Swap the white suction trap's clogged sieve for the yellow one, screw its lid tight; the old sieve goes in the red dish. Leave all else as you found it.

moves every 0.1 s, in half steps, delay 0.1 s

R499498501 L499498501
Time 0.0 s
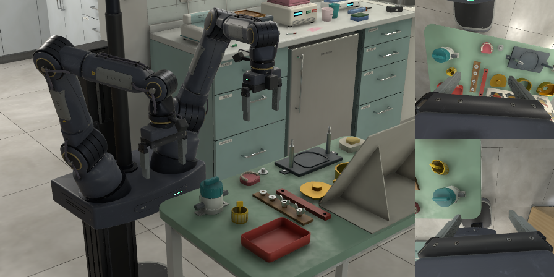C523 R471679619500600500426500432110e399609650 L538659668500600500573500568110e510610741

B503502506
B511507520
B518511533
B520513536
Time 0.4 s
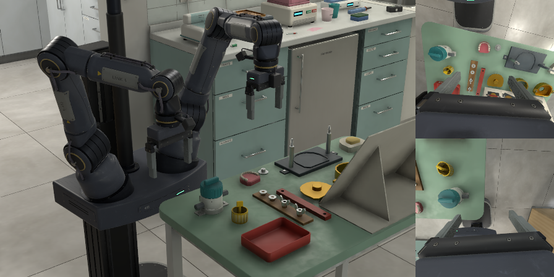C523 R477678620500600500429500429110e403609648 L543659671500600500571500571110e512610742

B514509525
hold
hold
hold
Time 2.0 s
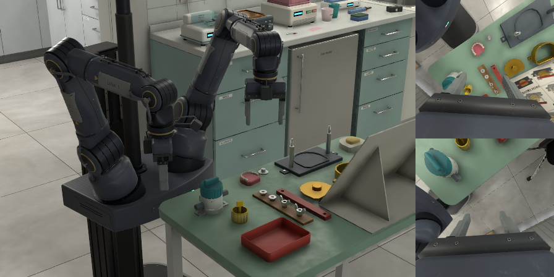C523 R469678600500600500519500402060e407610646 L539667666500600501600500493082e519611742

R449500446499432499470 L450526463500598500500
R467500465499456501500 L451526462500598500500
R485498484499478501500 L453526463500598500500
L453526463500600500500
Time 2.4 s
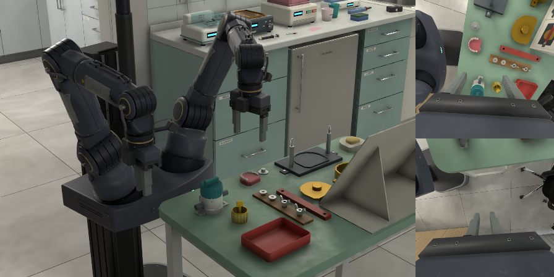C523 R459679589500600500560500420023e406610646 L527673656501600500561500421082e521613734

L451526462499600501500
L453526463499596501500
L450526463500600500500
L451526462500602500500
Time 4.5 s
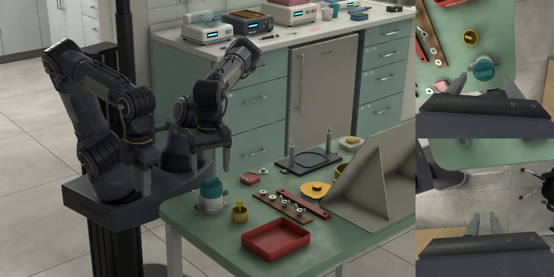C523 R459679589500600500560500420023e406610646 L501689635501600500407501463082e526626709

L500498506
L499498504
hold
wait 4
L500510503
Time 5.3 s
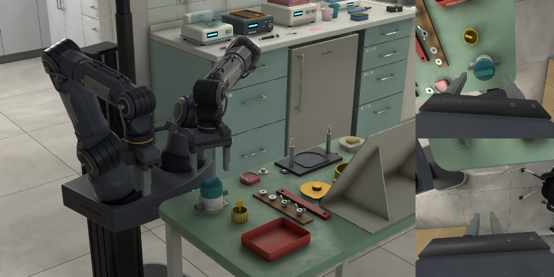C523 R459679589500600500560500420023e406610646 L501689636501600500407501463082e526626710

L501524501499500501500
L503540503
L503548503
L500548503
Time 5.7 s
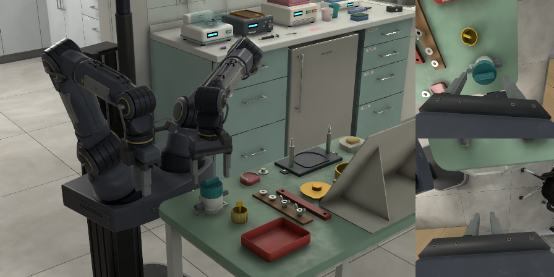C523 R459679589500600500560500420023e406610646 L501697636500600500407500463082e528628709

L499540501
L500526503
L500516503
L500508503
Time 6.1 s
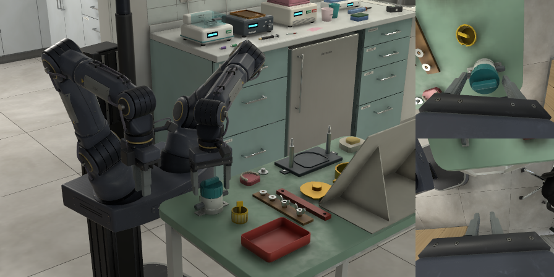C523 R459679589500600500560500420023e406610646 L501704636500600500407500463082e529629708

hold
hold
L500498503500500500466
hold
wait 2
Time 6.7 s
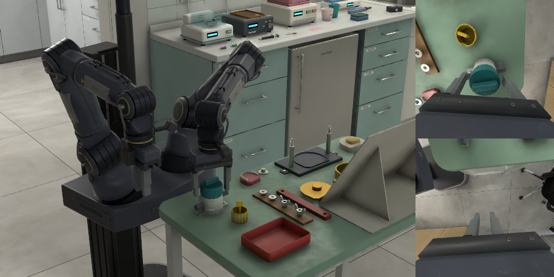C523 R459679589500600500560500420023e406610646 L501704636500600500407500463078e529629708

hold
hold
hold
hold
L499498501500456500500
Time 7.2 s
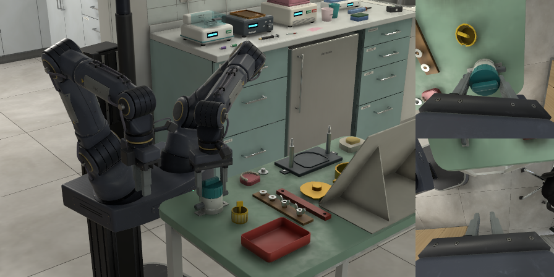C523 R459679589500600500560500420023e406610646 L501704636500600500407500463061e529629708

L499498501500410500500
L499498501500392500500
L500498503500388500500
L500498503500392500500
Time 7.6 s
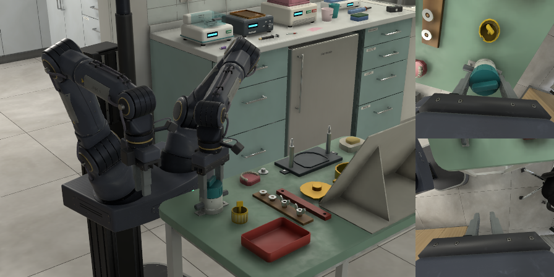C523 R459679589500600500560500420023e406610646 L501704636500600500455500410061e524625708

L500498503500392500500
L500498503500390500500
L500498503500392500500e480488501
L500498503500392500500
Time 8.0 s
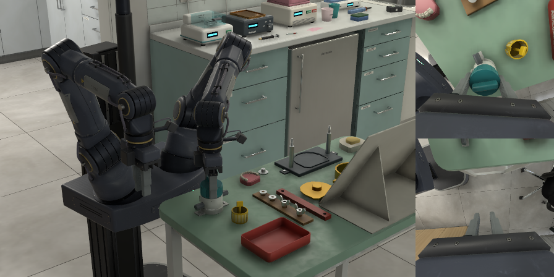C523 R459679589500600500560500420023e406610646 L501704635500600500534500406061e518622709

L500498503500390500500
L499498504499394501500
L500498506499392501500
R499496504 L500498506500390500500
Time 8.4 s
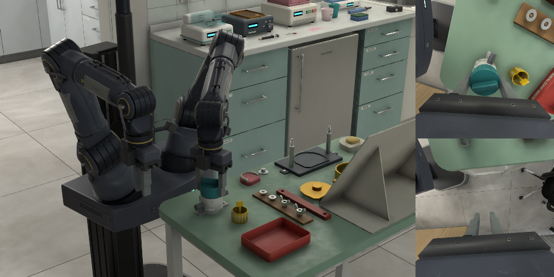C523 R459679589500600500560500420023e406610646 L501704635500600500593500462061e512619709

L499498504500394500500
L499498504500392500500
L499498504500392500500
L497498506500394500500
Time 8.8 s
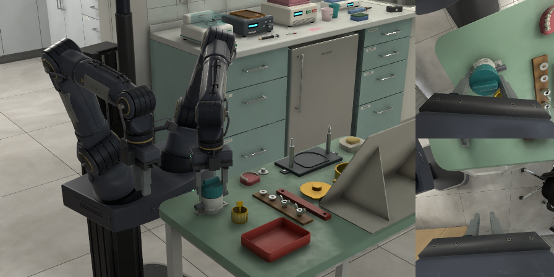C523 R459678589500600500560500420023e406610646 L502704635500600500591500541061e506617709

L497498506500392500500
L497498506500392500500
L497498506500392500500
L496498504500392500500
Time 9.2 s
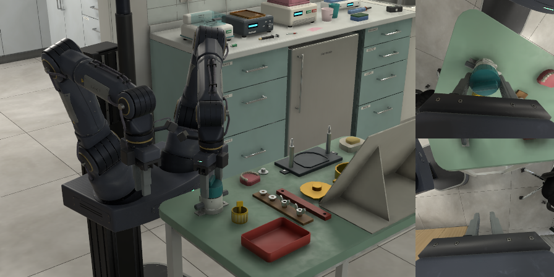C523 R459678589500600500560500420023e406610646 L502704635500600500533500594061e499616708

L496498504500392500500
L497498503500392500500
L497498503500392500500
L497498503500390500500
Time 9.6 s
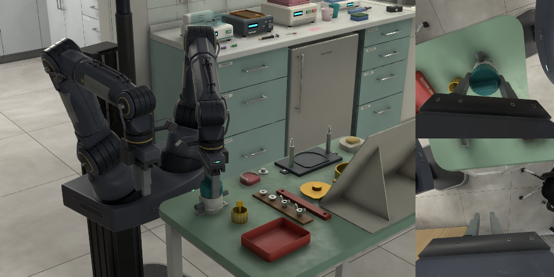C523 R459678589500600500560500420023e406610646 L502704636500600500453500588061e492615708

L497498503500400500500
L497498503500438500500
L497498503500478500500
hold
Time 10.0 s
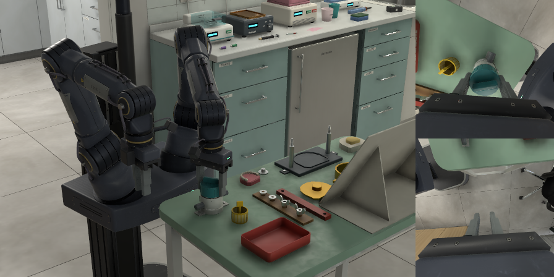C523 R459678589500600500560500420023e406610646 L502704636500600500417500556061e487615707

hold
L499498501500502500510
L499498501500502500508
hold
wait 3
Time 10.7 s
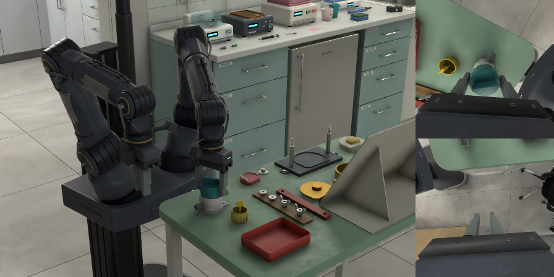C523 R459678589500600500560500420023e406610646 L501704636500600500417500556069e487615707

L500500503500508500500
L500500503500546500500
L500498503499586499500
L500498503499604499500
